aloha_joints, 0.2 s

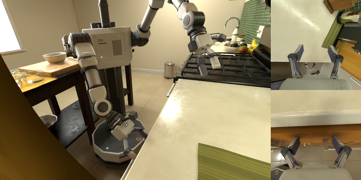R joints 100 -11 59 99 -27 58, 782 -26 82, 53 54 -65, 71 -71 -1, 96. L joints 139 4 85 1 -17 -109, 744 273 336, 59 -2 -81, 78 -24 58, 76. Torso joints 654. Camera 1143 -160 514, -86 27 -43, 33 94 -6
[2.422, 0.065, 1.486, 0.017, -0.297, -1.895, 0.79, 1.741, -0.186, 1.036, 1.722, -0.478, 1.009, 1.00, 0.654]

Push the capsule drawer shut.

[2.421, 0.066, 1.485, 0.020, -0.298, -1.898, 0.79, 1.677, -0.203, 0.876, 1.555, -0.449, 1.205, 1.00, 0.654]
